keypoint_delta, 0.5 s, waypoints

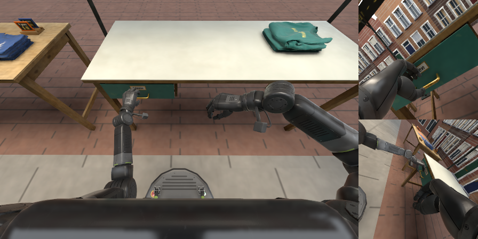R 143 432 263, -16 98 7, -90 -18 41, 3, tips 15 38 125, 21 56 125, 4 56 126, -13 57 122, -27 59 109. L -256 577 488, 0 74 67, 0 67 -74, 32, tips 15 -23 124, 21 -70 125, 4 -70 125, -13 -71 122, -27 -72 110. Base. Head 0 54. Camera 1293, 0 87 50, 100 0 0

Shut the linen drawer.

R500500500538508483462493518t500476499i500524500m500520500r500523500l500521501 L490469461500532463500472533t500523500i500476500m500476500r500478500l500478498 B500500500 E499500
